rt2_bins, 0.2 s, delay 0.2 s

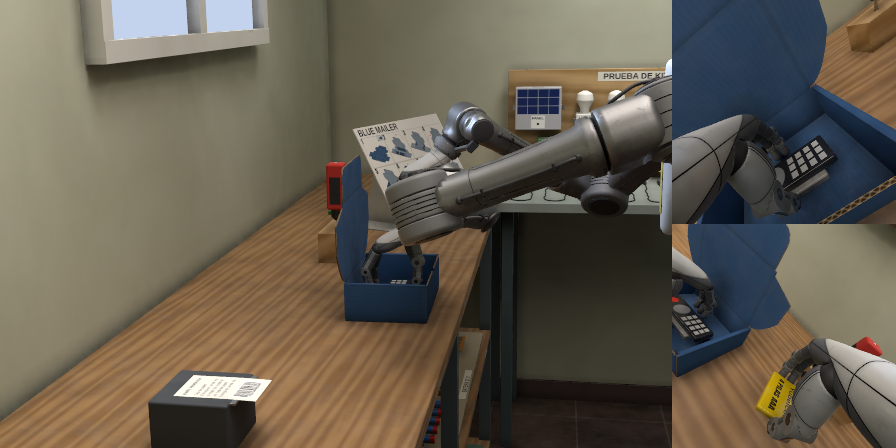R 691 -240 122, 0 0 -100, 86 52 0, 57, tips 13 14 134, 26 87 135, 7 87 135, -11 87 131. L 633 23 34, 1 0 -100, -96 -29 -1, 56, tips 13 -15 134, 25 -87 136, 7 -87 136, -11 -87 131. Base. Camera -131 1713 566, 46 -86 -21, -89 -46 -3

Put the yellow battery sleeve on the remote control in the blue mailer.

0 128 128 128 128 128 128 151 128 128 128 128 128 128 128 128 128 128 128 128 128 128 159 128 128 128 114 128 128 128 128 128 128 128 128 128 128 128 128 128 128 128
